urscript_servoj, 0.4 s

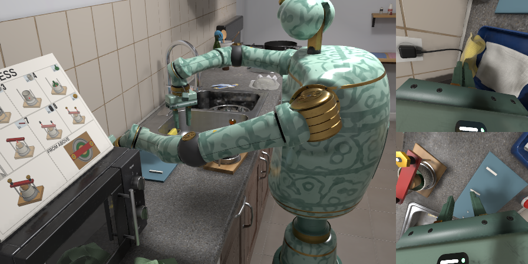R joints 95 39 -93 95 126 -107 -38, 485 -188 185, -1 0 -100, 78 63 0, 38. L joints 73 6 -81 48 38 -50 -18, 735 57 117, 81 -8 -58, -58 7 -81, 3. Torso joints 429. Base. Camera 128 1126 726, 20 -90 -39, -98 -21 -4
servoj([1.6621, 0.6736, -1.6236, 1.6645, 2.1905, -1.8616, -0.6669]) # right
rq_move(167) # right
servoj([1.2730, 0.0964, -1.4123, 0.8322, 0.6585, -0.8660, -0.3079]) # left
rq_move(249) # left
set_torso([0.429])
set_base([0.000, 0.000, 0.0000])

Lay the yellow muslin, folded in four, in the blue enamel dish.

servoj([1.2847, 0.1247, -1.4365, 0.8927, 0.7234, -0.9193, -0.2933]) # left
rq_move(253) # left
set_base([0.000, 0.000, -0.0002])
